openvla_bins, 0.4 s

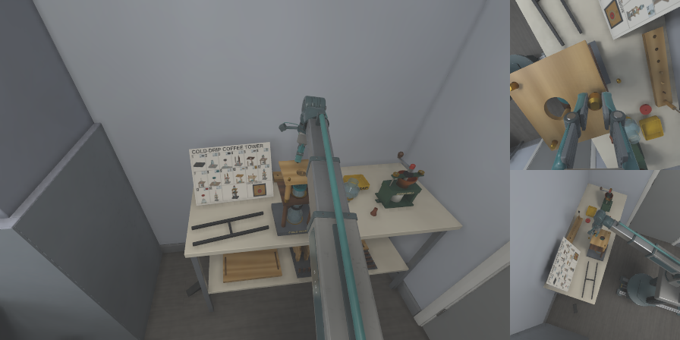R 185 -56 960, -10 75 65, 23 -62 75, 19. Camera 921, 0 -77 -64

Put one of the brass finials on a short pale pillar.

128 133 132 128 128 128 25
